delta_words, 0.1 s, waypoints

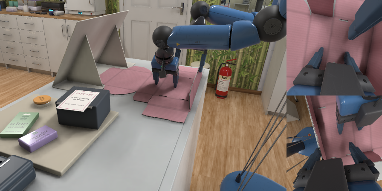R 194 305 899, -14 96 -24, -93 -5 35, 94. L 104 362 868, 14 90 40, 94 0 -34, 69. Base. Camera 381, 1 44 90, 100 -3 0

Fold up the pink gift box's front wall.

R left 14 down 5 away 10 tipaway 2 tipleft 3 L right 4 down 12 near 1 cw 1 open 1 B500500500
